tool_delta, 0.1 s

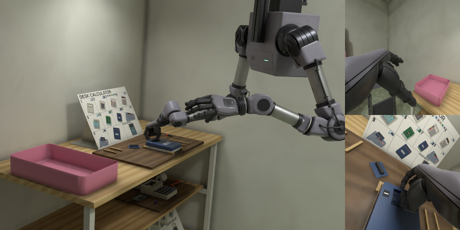R -66 612 2120, -3 100 3, -76 -5 65, 0, tips 14 36 108, 22 56 110, 5 45 63, -12 43 56, -28 40 51. L 114 308 1469, -73 59 34, 66 52 54, 96, tips 15 12 123, 26 -105 124, 5 -106 125, -16 -106 122, -40 -102 103. Base. Camera 1433, 1 21 98, 100 -7 0

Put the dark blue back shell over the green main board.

R500500500500500500502t500498500i500503500m500500500r500500500l500500500 L500500500 B500500500
